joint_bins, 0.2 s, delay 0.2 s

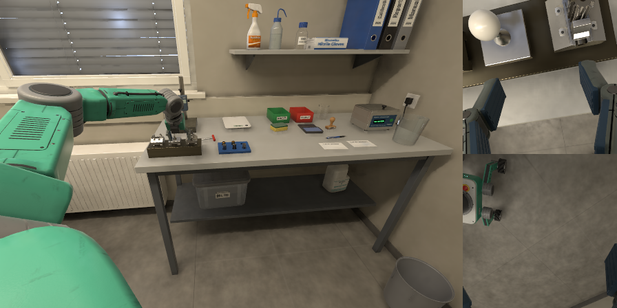R joints 170 -6 -37 108 12 -67 -41, 359 -474 321, 0 0 -100, 0 -100 0, 116. L joints 131 74 35 70 -97 -59 49, 520 810 106, 31 39 -87, 78 -63 0, 70. Torso joints 335. Base. Head 45 28. Camera 107 67 466, 62 62 -48, 71 -71 0

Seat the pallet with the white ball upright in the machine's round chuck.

128 128 128 128 128 128 128 255 131 131 128 129 126 127 126 153 128 128 128 128 128 128
